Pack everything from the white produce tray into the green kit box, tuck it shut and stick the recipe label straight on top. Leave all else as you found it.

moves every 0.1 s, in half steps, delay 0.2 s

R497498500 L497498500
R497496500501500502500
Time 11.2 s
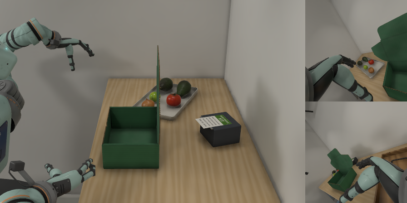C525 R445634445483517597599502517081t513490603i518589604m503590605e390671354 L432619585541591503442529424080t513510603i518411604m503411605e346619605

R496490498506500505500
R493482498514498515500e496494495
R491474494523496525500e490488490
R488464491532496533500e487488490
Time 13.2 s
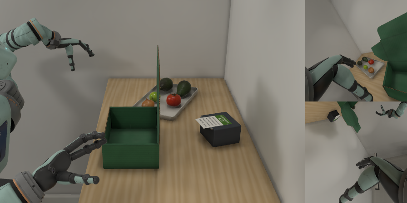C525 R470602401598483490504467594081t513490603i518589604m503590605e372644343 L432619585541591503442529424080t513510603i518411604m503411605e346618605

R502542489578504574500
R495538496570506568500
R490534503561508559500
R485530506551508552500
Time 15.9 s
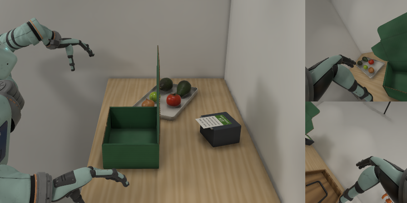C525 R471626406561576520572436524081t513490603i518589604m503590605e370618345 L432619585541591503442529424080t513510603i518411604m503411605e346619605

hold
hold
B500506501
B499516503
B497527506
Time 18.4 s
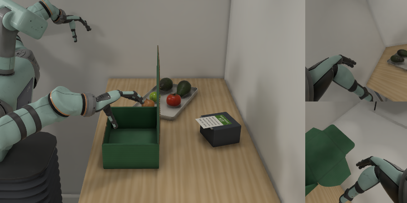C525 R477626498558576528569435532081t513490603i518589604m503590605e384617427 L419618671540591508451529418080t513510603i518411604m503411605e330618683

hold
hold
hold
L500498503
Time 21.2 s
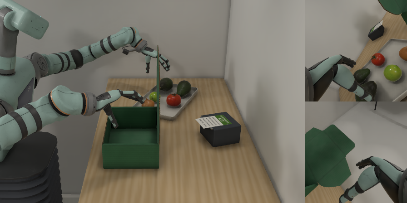C525 R477626498558576527569436532081t513490603i518589604m503590605e383618427 L504659666526596497412525540080t513510603i518411604m503410605e406651686

L545482494533518488500e538466481
L536480498529514489500e531470485
L527482500526510491500e525476487
L518484501518508494500e519482488
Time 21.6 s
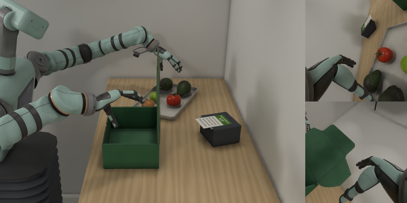C525 R477626498559576527569435532081t513490603i518589604m503590605e383618427 L517656664536591519423517561080t513510603i518411604m503410605e416643682

L511488502512504496500e511488492
L503494500506502498500
hold
L497496500
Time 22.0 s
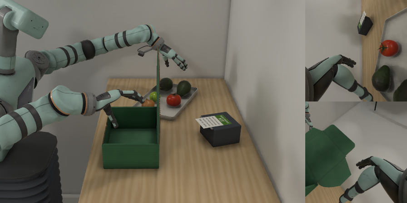C525 R477626498559576527569435532081t513490603i518589604m503590605e383617427 L522653665541586530428511568080t513510603i518411604m503410605e420638680

hold
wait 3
L494494499
hold
hold
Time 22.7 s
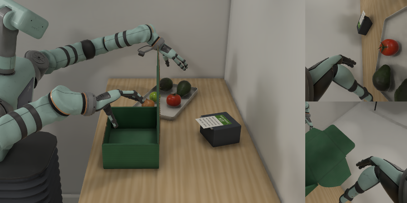C525 R477626498558576527569435532081t513490603i518589604m503590605e383617427 L522653665542586530428511569080t513510603i518411604m503410605e420638680

hold
L502508503498500501500t500497501i500502501m500501500
L509522506498500504500t500490503i500506502m500504501
L520544510493500508500t500496501i500503501m500502500
L530566513491500512500t500502500i500499500
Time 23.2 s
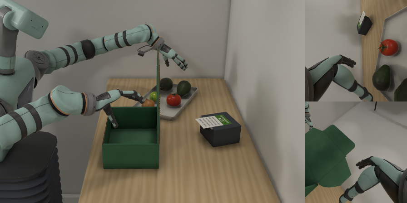C525 R477626498558576527569435532081t513490603i518589604m503590605e383617427 L522654665541586530428511568080t513510603i518411604m503411605e420638680

L534580515491500512500
L533580518493498510500
L524564515
L514546509
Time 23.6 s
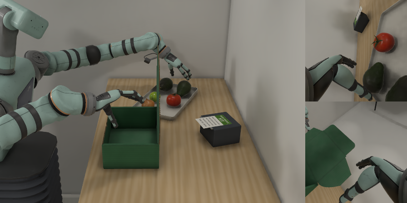C525 R477626498558576527569435532081t513490603i518589604m503590605e383617427 L529668667534591524427509568080t513508604i518413605m503413605e427644673

L508530507502500499500
L505520506
L502510503
hold
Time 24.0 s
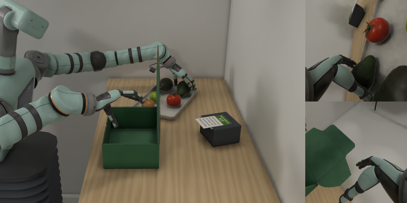C525 R477626498558576527569435532081t513490603i518589604m503590605e383618427 L533680670532592523427509568080t513509604i518412605m503413605e432648668

hold
hold
Lt500495501i500504501m500503500
Lt500492501i500506501m500505500
Lm500505500
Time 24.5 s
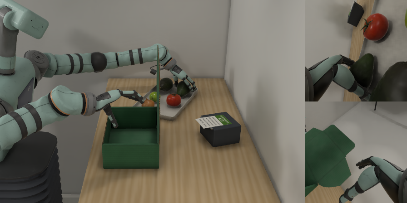C525 R477626498558576527569435532081t513490603i518589604m503590605e383618427 L534682671532592523427508568080t513509604i518413605m503413605e433649667

Lt500495500i500504500m500505500
Lt500496500i500503500m500505500
Lt500496500i500503500m500505500
Lt500496500i500503500m500505500
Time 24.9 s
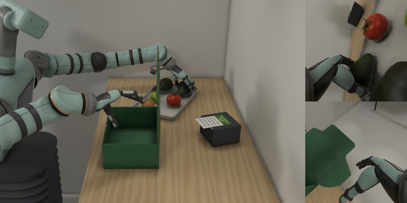C525 R477626498558576527569435532081t513490603i518589604m503590605e383618427 L534682671532592523427508567068t513500605i518420606m504419605e433649667

Lt500496500i500503500m500505500
Lt500501500i500498500m500505500
Lt500498500i500499500m500501500
Lt500492500i500504500m500502500
Lt500486500i500508501m500503500
L497494500t500486500i500508501m500504500
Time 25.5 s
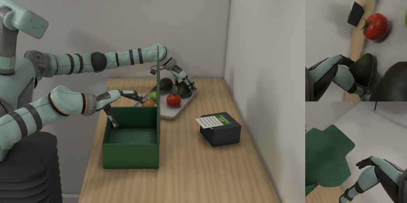C525 R477626498558576527569435532081t513490603i518589604m503590605e383618427 L534682671532592523427508567063t513498605i518421606m504425605e433649667

L496484498t500486499i500509500m500506499
L493468498
L486444491500502500500
L473426480500504500500t500487500i499507500m500505500
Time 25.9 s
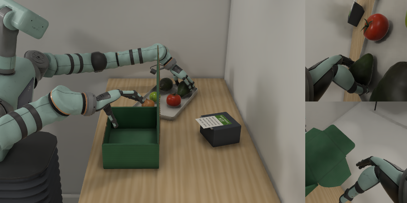C525 R477626498558576527569435532081t513490603i518589604m503590605e383618427 L534681671532592523427508567058t513495605i518424606m504425605e432648667

L447432459500508500500
L422450438498514501500
L408468426498518504500e441486551
L407478422498518504500e447482542
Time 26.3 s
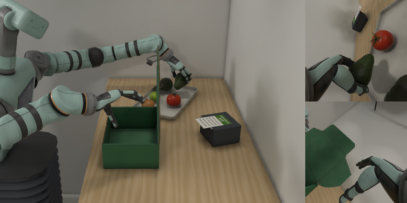C525 R477626498558576527569435532081t513490603i518589604m503590605e383618427 L528668666533592522429508570056t513494605i518425606m503426605e427644673

L409482421498518504500e452480533
L409480418498520504500
L412480416498520504500
L419476411498520504500
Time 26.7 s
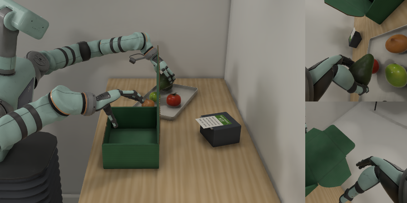C525 R477626498558576527569435532081t513490603i518589604m503590605e383618427 L508663649534592518438507578056t513494605i517425606m503426605e414640684

L427474405498520504500
L435472399498520504500
L447468395498520504500
L456466391498520504500
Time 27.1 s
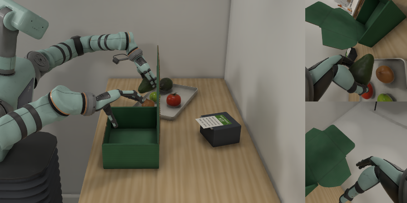C525 R477626498558576527569435532081t513490603i518589604m503590605e383618427 L491659629535593513450507586056t513494605i517425606m503426605e409635686

L470470385497518502500
L483474383497518502500
L493482380500520503500
L503490380498520501500
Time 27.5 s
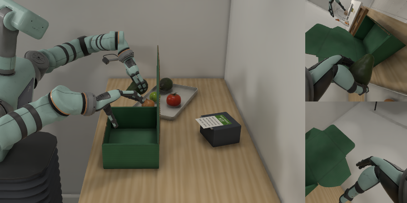C525 R477626498558576527569436532081t513490603i518589604m503590605e383618427 L482653605535594508462506592056t513494605i517425606m503426605e419635680

L512498382498520501500
L516504384498518501500
L516506398497516500500
L518508417497514500500
